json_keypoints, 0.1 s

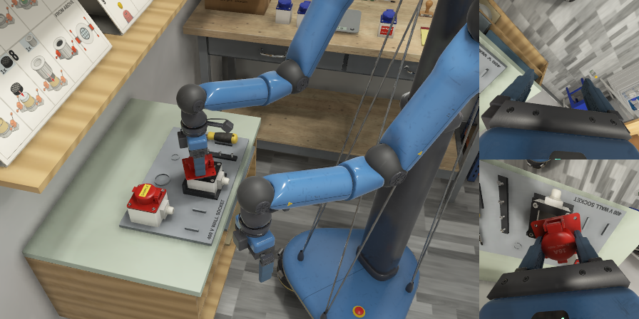R 558 -174 129, 0 0 -100, 25 97 0, 57. L 568 172 123, 0 0 -100, 0 100 0, 94. Base. Camera 868 694 1025, -33 -64 -69, -89 46 -1
{"right": {"points": [557.8, -174.0, 249.1, 547.9, -211.2, 129.0, 567.3, -136.2, 129.2]}, "left": {"points": [568.1, 172.1, 242.9, 568.2, 229.4, 123.0, 568.1, 115.4, 122.8]}, "base": [0.0, 0.0, 0.000]}

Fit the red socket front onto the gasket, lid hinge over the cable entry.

{"right": {"points": [553.5, -180.7, 249.2, 540.0, -211.7, 129.1, 566.8, -149.2, 129.2]}, "left": {"points": [567.8, 172.2, 243.2, 567.9, 229.5, 123.3, 567.8, 115.5, 123.0]}, "base": [-0.1, 0.1, 0.000]}
